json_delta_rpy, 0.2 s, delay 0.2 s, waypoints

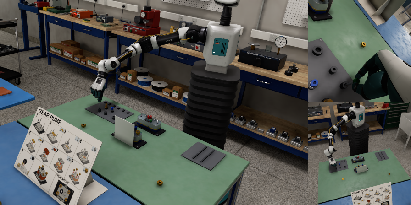R 342 -682 93, 0 0 -100, 100 -1 0, 1, tips 15 35 125, 16 57 126, 6 44 66, -9 40 59, -21 39 54. Base. Camera 1917 15 905, -88 -19 -43, -25 96 9

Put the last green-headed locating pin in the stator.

{"arm": {"position": {"x": 16.4, "y": 2.8, "z": 11.1}, "rotation": {"roll": 0.1, "pitch": 0.1, "yaw": -0.4}, "grip": 0.00, "thumb": {"thumb_x": 1.6, "thumb_y": 12.9, "thumb_z": -4.4}, "index": {"index_x": 2.0, "index_y": -12.7, "index_z": -4.1}, "middle": {"middle_x": 0.0, "middle_y": 1.1, "middle_z": -3.6}, "ring": {"ring_x": -1.0, "ring_y": 1.7, "ring_z": -3.2}, "little": {"little_x": -0.2, "little_y": 1.8, "little_z": -3.1}}, "base": {"forward": -0.2, "left": 0.1, "turn_left": 0.0}}
